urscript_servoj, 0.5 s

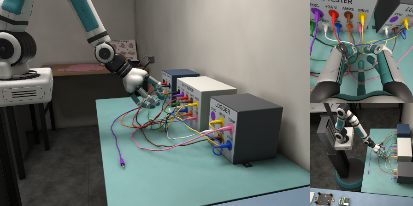R joints 21 14 142 -7 -21 135, 532 -172 134, 68 -22 -70, -67 -57 -47, 32, tips 0 -24 147, 23 -7 147, 14 19 147, -14 19 147, -23 -7 147. Torso joints 666. Base. Camera 217 -1003 393, 33 90 -29, 94 -35 -1
servoj([0.3740, 0.2487, 2.4768, -0.1227, -0.3747, 2.3644])
rq_move(204)
set_thumb([0.000, -0.024, 0.147])
set_index([0.023, -0.007, 0.147])
set_middle([0.014, 0.019, 0.147])
set_ring([-0.014, 0.019, 0.147])
set_little([-0.023, -0.007, 0.147])
set_torso([0.666])
set_base([0.000, 0.000, 0.0000])

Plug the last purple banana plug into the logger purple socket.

servoj([0.5534, 0.2419, 2.3961, -0.0996, 0.0215, 2.5747])
rq_move(203)
set_index([0.023, -0.008, 0.147])
set_middle([0.014, 0.020, 0.147])
set_ring([-0.015, 0.020, 0.147])
set_base([0.000, 0.000, -0.0001])
